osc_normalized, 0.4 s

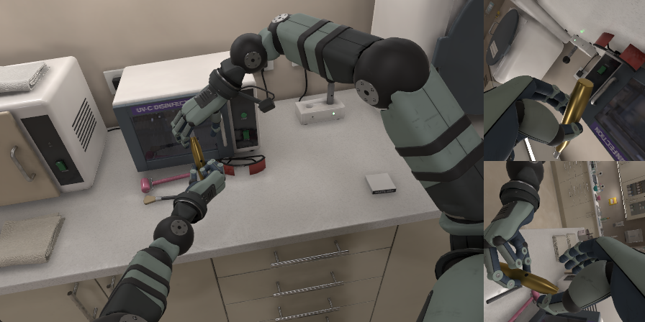R 604 -154 242, 35 -4 -93, 33 94 9, 52, tips 13 6 105, 18 71 105, 3 71 105, -10 72 102. L 609 -149 161, 84 -54 1, 54 84 2, 16, tips 11 -23 104, 20 -52 105, 6 -52 106, -9 -36 47. Camera 150 226 642, 52 -57 -63, -79 -60 -10

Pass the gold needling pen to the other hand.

[0.103, -0.007, -0.239, -0.006, 0.034, 0.009, -0.01, 0.001, 0.023, 0.000, 0.000, -0.036, 0.000, 0.000, -0.041, 0.000, 0.000, -0.036, 0.000, 0.004, -0.001, -0.002, 0.000, 0.000, 0.000, 0.96, 0.000, 0.000, 0.000, 0.000, 0.000, 0.000, 0.000, 0.000, 0.000, 0.000, 0.000, 0.000]
